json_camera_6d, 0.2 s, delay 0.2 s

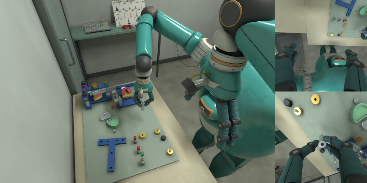R 30 62 818, 2 75 66, -98 -10 14, 9, tips 0 -13 146, 12 13 147, -12 13 147. L 162 59 382, 2 75 66, -30 -63 72, 126, tips 0 75 145, 12 -74 147, -12 -74 147. Base. Camera 707, -2 -75 -66
{"right": {"position": [0.030, 0.062, 0.818], "rotation": [-0.172, 0.650, -0.741, -0.985, -0.096, 0.144], "gripper": 0.009, "thumb": [0.000, -0.013, 0.146], "index": [0.012, 0.013, 0.147], "middle": [-0.012, 0.013, 0.147]}, "left": {"position": [0.162, 0.059, 0.382], "rotation": [-0.954, 0.214, -0.212, -0.300, -0.628, 0.718], "gripper": 0.126, "thumb": [0.000, 0.075, 0.145], "index": [0.012, -0.074, 0.147], "middle": [-0.012, -0.074, 0.147]}, "base": [0.000, 0.000, 0.000]}

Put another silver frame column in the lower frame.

{"right": {"position": [0.003, -0.026, 0.865], "rotation": [-0.189, 0.651, -0.735, -0.982, -0.106, 0.159], "gripper": 0.000, "thumb": [0.000, -0.003, 0.141], "index": [0.012, 0.005, 0.144], "middle": [-0.012, 0.005, 0.143]}, "left": {"position": [0.162, 0.059, 0.383], "rotation": [-0.954, 0.215, -0.211, -0.300, -0.627, 0.719], "gripper": 0.126, "thumb": [0.000, 0.075, 0.145], "index": [0.012, -0.074, 0.147], "middle": [-0.012, -0.074, 0.147]}, "base": [0.000, 0.000, 0.000]}
